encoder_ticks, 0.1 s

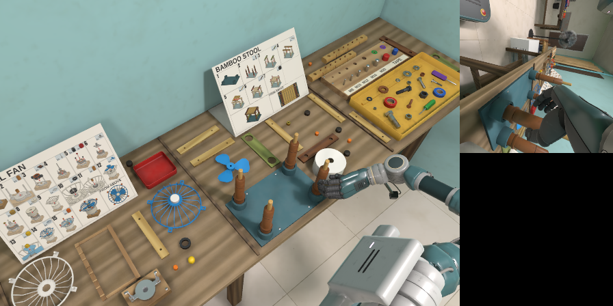R joints 113 108 -134 100 148 -51 -165, 412 -406 121, 83 14 -54, -19 98 -4, 46, tips 15 16 125, 21 78 126, 4 77 126, -13 78 121, -27 80 110. Torso joints 708. Base. Camera 82 274 1181, 47 -38 -80, -62 -79 0
3339,3281,523,3188,3738,1468,173,46,15,16,125,21,78,126,4,77,126,-13,78,121,-27,80,110,708,0,0,2048

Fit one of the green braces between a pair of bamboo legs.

3287,3329,651,3240,3678,1424,275,46,14,16,125,21,78,126,4,78,126,-13,78,121,-27,80,110,708,0,0,2048
